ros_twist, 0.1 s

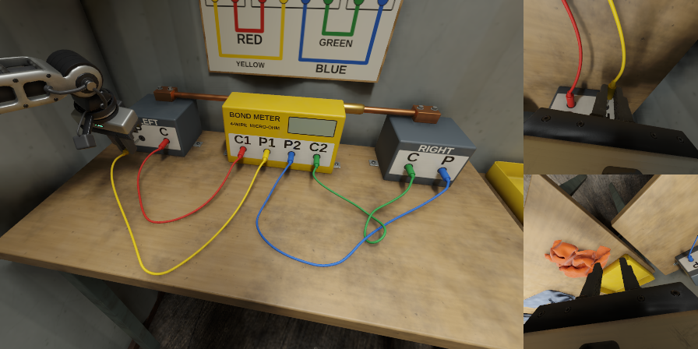R 306 -403 184, 34 -17 -93, 43 90 0, 32. L 482 490 62, 30 17 -94, -14 98 13, 13. Base. Head 18 41. Camera 120 27 396, 72 24 -65, 31 -95 0

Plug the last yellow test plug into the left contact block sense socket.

right_twist: {linear: {x: 0.000, y: 0.000, z: 0.000}, angular: {x: 0.00, y: 0.00, z: 0.00}}
right_gripper: {position: 0.032}
left_twist: {linear: {x: 0.004, y: -0.002, z: -0.006}, angular: {x: -0.01, y: 0.03, z: -0.02}}
left_gripper: {position: 0.000}
cmd_vel: {linear: {x: 0.000, y: 0.000}, angular: {z: 0.00}}
head: {pan: 0.00, tilt: 0.00}
